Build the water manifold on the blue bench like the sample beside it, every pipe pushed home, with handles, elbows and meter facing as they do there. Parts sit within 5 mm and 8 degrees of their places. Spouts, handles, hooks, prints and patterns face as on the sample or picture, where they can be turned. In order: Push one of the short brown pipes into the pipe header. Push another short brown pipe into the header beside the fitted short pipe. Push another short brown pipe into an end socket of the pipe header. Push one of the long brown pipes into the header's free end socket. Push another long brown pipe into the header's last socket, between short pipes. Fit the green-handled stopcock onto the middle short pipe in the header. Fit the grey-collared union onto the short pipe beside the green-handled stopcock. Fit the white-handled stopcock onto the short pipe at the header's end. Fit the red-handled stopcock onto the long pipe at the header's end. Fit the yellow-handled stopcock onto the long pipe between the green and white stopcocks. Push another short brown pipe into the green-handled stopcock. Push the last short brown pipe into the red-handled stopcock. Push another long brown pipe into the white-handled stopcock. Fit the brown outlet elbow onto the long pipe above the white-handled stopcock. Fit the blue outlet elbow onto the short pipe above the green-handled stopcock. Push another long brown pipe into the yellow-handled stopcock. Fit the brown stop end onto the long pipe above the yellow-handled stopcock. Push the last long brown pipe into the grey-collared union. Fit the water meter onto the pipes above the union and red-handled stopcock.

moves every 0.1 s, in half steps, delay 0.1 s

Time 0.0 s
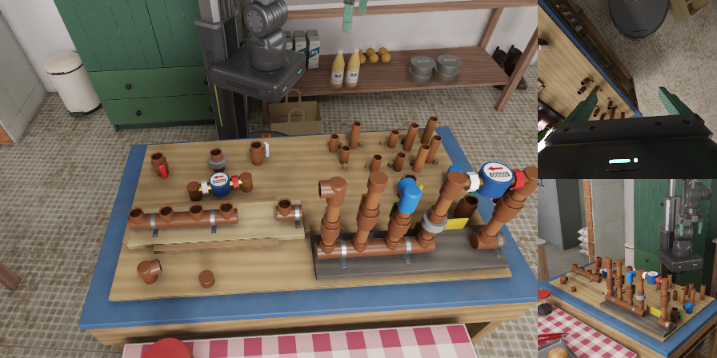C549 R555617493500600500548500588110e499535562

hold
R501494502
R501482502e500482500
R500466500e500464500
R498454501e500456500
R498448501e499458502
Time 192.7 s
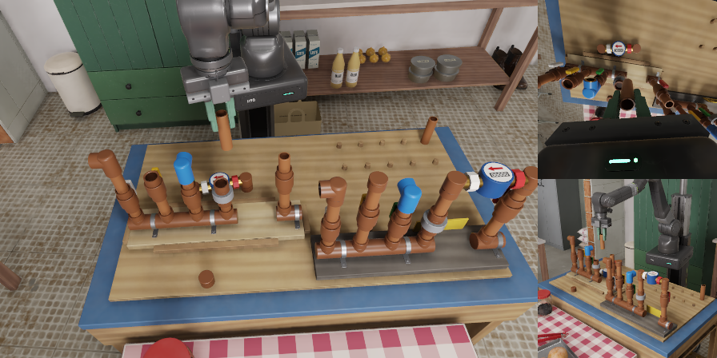C549 R471617387500600500596500527023e490530474

R387464468500520500500
R391476468500518500500
R398490471499518502500
R416516476499514502500
R437538483500510500500
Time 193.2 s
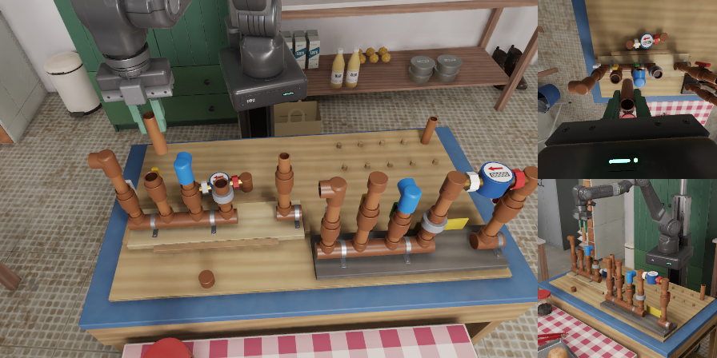C549 R441611377500600500600500509023e478538463

R464550489500508500500
R484550496
R499536502
R501522504
R502508501
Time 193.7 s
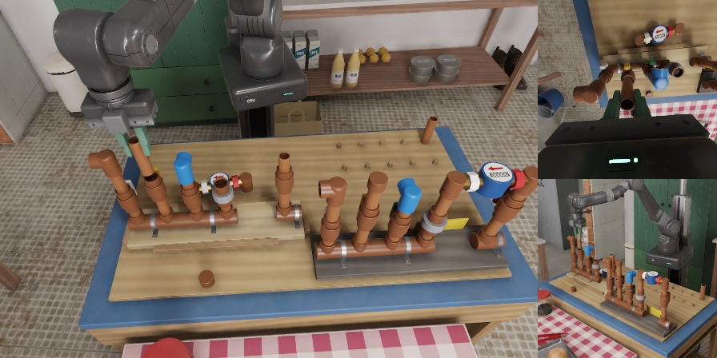C549 R434623375500600500600500504023e472544457

R502502501
hold
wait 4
R505498505
hold
R504496505
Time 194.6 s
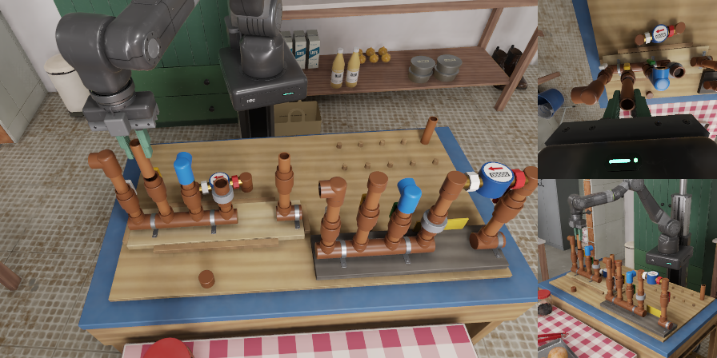C549 R434624375500600500600500505023e472544457

hold
hold
R502502501
R502506501
R502510501
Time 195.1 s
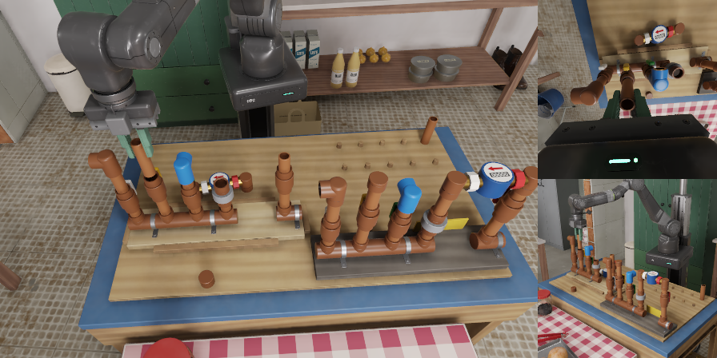C549 R434624375500600500600500505023e472544457

R501514502
R501516502
R501518504
R503528503
R503536503
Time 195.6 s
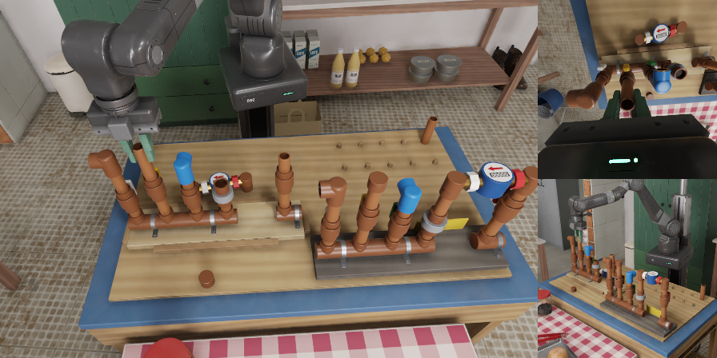C549 R434628375500600500600500505023e472544456

R503544503
R502548501
R502544501
R502548501
hold
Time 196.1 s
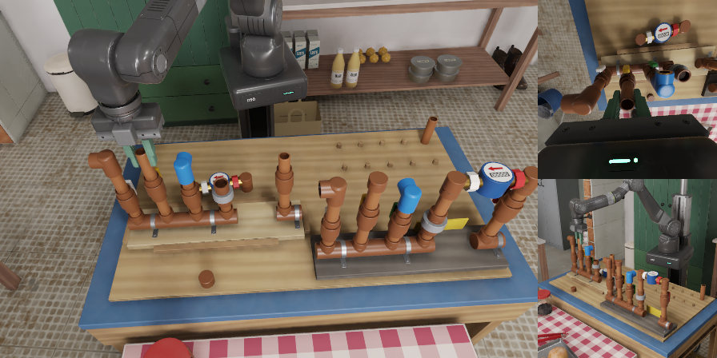C549 R434631376499600499600501505023e472545455

hold
R502546499
R502542499
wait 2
R502524501502500499510
R502508501502500499514
R502504501
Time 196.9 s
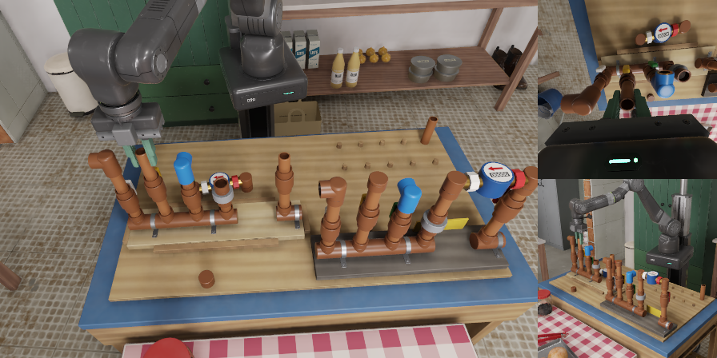C549 R434631376499600499600501505023e472545456

hold
R501494504
R501492504
R501482504
R503468503
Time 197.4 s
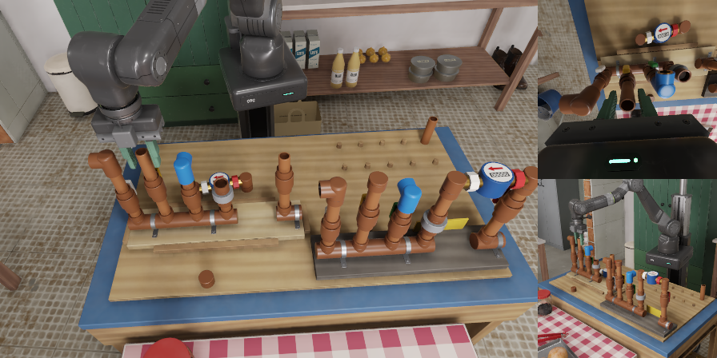C549 R434631375500600500600500505037e472545456

R502448501
R504438499
R511450488500496500500
R523474473500494500520
R540508449500490500500
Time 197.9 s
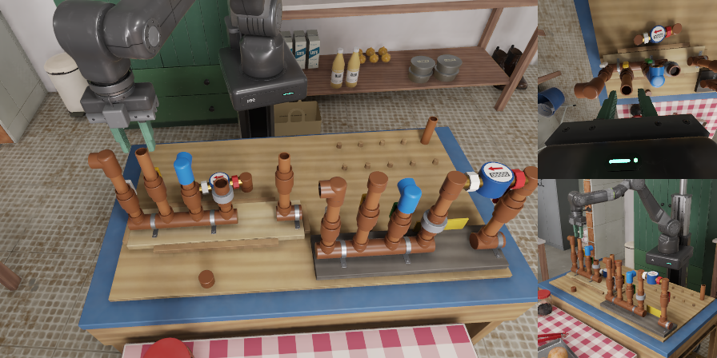C549 R435619374500600500600500506037e473543457

R552536433500484500500
R559556423500482500500
R561566420500484500500
R556574426498484501500
R550578434498484499500
